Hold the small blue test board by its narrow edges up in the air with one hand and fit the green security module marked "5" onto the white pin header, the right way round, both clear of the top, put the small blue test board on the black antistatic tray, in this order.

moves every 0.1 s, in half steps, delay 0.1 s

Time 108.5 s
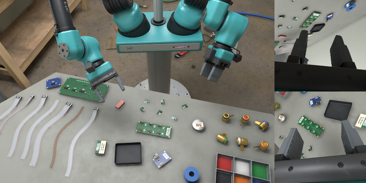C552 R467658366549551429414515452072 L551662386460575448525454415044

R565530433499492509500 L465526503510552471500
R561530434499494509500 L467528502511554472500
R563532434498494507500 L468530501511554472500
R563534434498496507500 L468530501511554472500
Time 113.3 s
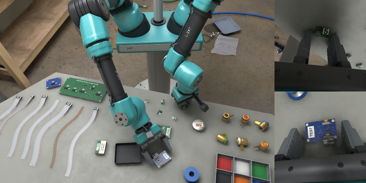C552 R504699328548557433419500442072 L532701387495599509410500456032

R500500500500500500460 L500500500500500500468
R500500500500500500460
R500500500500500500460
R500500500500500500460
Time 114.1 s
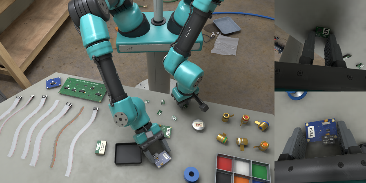C552 R504699328548557433419500442059 L532701387495599509410500456021

hold
hold
hold
hold
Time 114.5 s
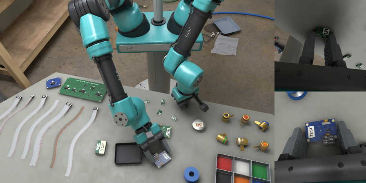C552 R504699328548557433419500442059 L532701387495599509410500456021

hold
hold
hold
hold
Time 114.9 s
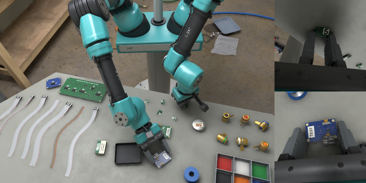C552 R504699328548557433419500442059 L532701387495599509410500456021

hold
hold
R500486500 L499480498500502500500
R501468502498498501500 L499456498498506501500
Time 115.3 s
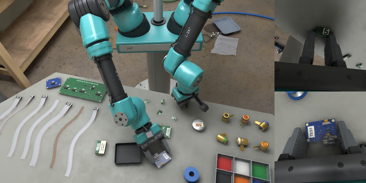C552 R504699328548557433419500442059 L532701387495599509410500456021

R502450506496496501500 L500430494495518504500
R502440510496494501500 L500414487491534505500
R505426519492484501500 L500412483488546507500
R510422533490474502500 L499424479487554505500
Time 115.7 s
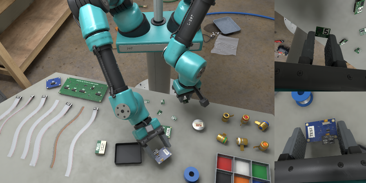C552 R504687330550556434421498438059 L532685385493600505404495474022

R512434544489464504500 L498436477484558504500
R513452551487456505500 L496446478484558504500
R513466553487454505500 L496454478484558502500
R512474555489454504500 L498460477483556500500
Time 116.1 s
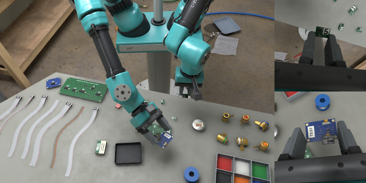C552 R507674339566551445442489420059 L531671381491599497402491518021

R513480557488454502500 L497462475480556499500
R510484556488454502500 L495466476482558498500
R510484554488454502500 L493472477482556496500
R510482554488454502500 L493474477481556494500
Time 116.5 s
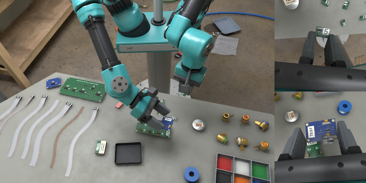C552 R509670350579549463468481407059 L531664376489599489416496554021

R506482551490458502500 L493476475480558493500
R505482543492466501500 L493478475482556492500
R503482531494474502500 L488482474482554492500
R502486523496480501500 L486486475481554490500
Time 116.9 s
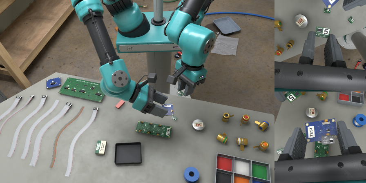C552 R510666361586548484497473404059 L529659371487597480446510584021

R502492512498490501500 L482494475481552490500
L478500474483548489500
L474508478488534492500
L475514484492520495500
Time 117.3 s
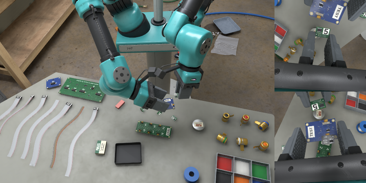C552 R511664364587549491506471404059 L525657365485595472484525595021

L484512491497510497500
hold
hold
hold
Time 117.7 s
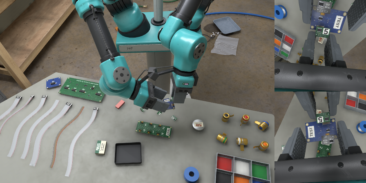C552 R511664364587548491506471404059 L522659363485594471494529596021

hold
hold
hold
hold
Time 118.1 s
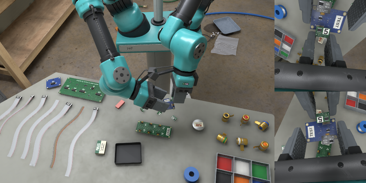C552 R511664364587548491506471404059 L522659363485594471494528596021

hold
hold
hold
hold
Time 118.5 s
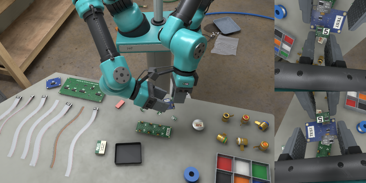C552 R511664364587548491506471404059 L522659363485594471494528596021

hold
hold
hold
hold
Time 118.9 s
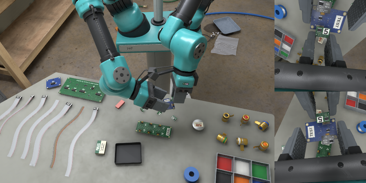C552 R511664364587548491506471404059 L522659363485594471494528596021

hold
hold
hold
hold
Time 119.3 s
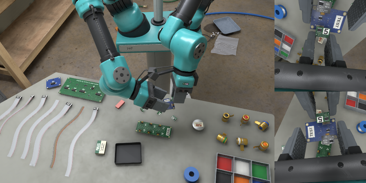C552 R511664364587548491506471404059 L522659363485594471494528596021

hold
hold
hold
hold
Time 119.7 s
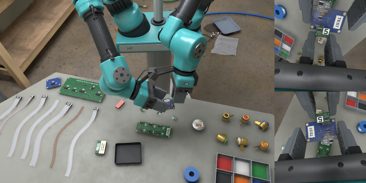C552 R511664364587548491506471404059 L522659363485594471494528596021

L496508495499502503500
L495514491
L495516491499500503500
L495510493
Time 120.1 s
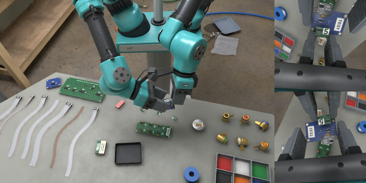C552 R511664364587548491506471404059 L521661362483594471494529596021

L497506497498500501500
hold
hold
hold
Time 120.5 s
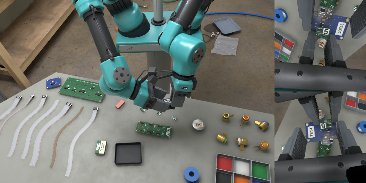C552 R511664364587548491506471404059 L520663361483594470494530595021

hold
hold
hold
hold
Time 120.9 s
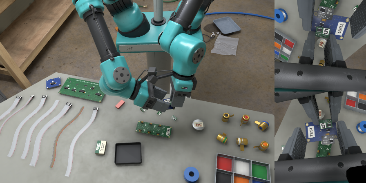C552 R511664364587548491506471404059 L520663361483594470494530595021

hold
hold
hold
hold
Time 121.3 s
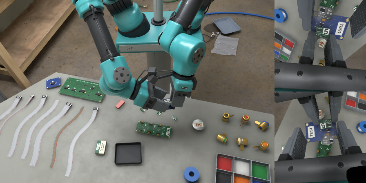C552 R511664364587548491506471404059 L520663361483594470494530595021

hold
hold
hold
hold
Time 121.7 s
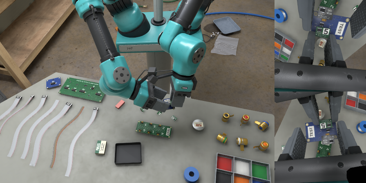C552 R511664364587548491506471404059 L520662361483594470494530595021

hold
hold
hold
hold
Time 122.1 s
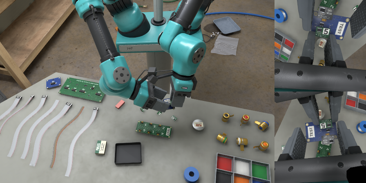C552 R511664364587548491506471404059 L520663361483594470494530595021

hold
hold
hold
hold
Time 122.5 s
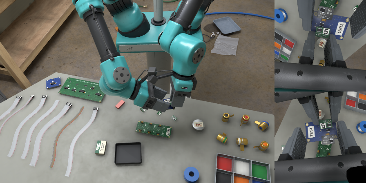C552 R511664364587548491506471404059 L520663361483594470494530595021

hold
L501500497
L501502497
L500504500501500497500
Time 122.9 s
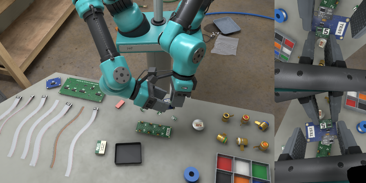C552 R511664364587548491506471404059 L521663361483594470494530595021

L500504500
L499504498500500500500
L501504497
hold
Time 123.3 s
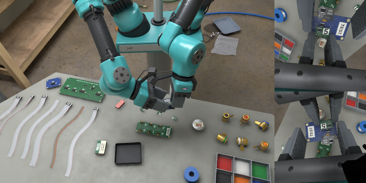C552 R511664364587548491506471404059 L521663361483594470494529595021

hold
hold
hold
hold
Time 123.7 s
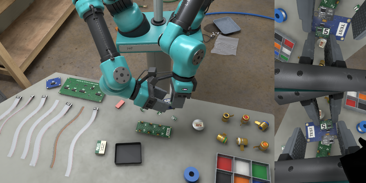C552 R511664364587548491506471404059 L521664361483594470494529595021

hold
hold
hold
hold
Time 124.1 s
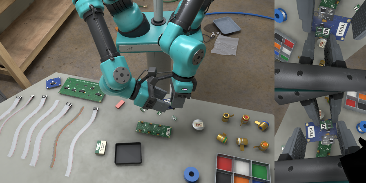C552 R511664364587548491506471404059 L521664361483594470494529595021

hold
hold
hold
hold
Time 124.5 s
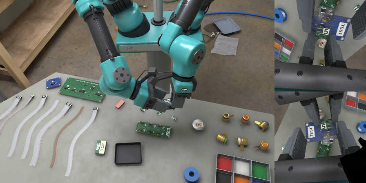C552 R511664364587548491506471404059 L521664361483594470494529595021

hold
hold
hold
hold
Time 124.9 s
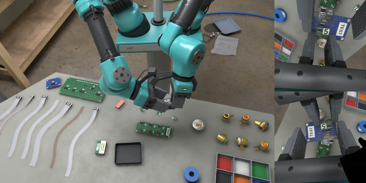C552 R511664364587548491506471404059 L521664361483594470494529595021

hold
hold
hold
hold
